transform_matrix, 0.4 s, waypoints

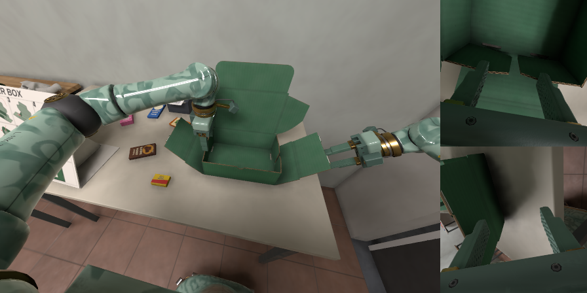R 558 -273 77, -3 76 -65, 3 -65 -76, 65. L 546 135 93, 1 -1 -100, -100 -2 -1, 61. Base. Head 12 48. Camera 198 16 466, 65 14 -74, 21 -98 0
right matrix: 0.999 0.029 -0.027 0.558 0.039 -0.645 0.763 -0.273 0.004 -0.764 -0.646 0.077; gripper: 0.065
left matrix: 0.019 -1.000 0.006 0.546 -1.000 -0.019 -0.007 0.135 0.007 -0.006 -1.000 0.093; gripper: 0.061
base: 0.000 0.000 0.000
head: 0.209 0.838

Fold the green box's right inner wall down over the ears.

right matrix: 0.999 0.030 -0.026 0.560 0.039 -0.647 0.762 -0.270 0.006 -0.762 -0.648 0.074
left matrix: 0.018 -1.000 0.000 0.547 -1.000 -0.018 -0.007 0.135 0.007 0.000 -1.000 0.089
